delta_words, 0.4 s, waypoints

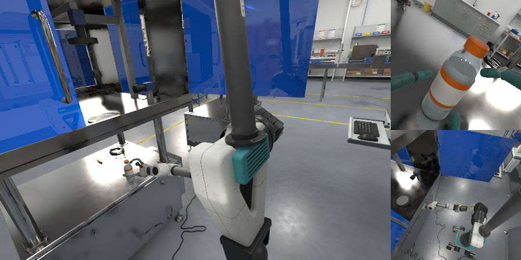R -485 704 1066, -81 30 50, 52 0 85, 90, tips 0 -51 199, 45 26 200, -45 26 199. Base. Camera 771, -3 38 92, 100 7 0

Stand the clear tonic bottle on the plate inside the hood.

R left 1 up 1 near 1 tipaway 0 close 17t500510500i491495500m509495500 B500500500
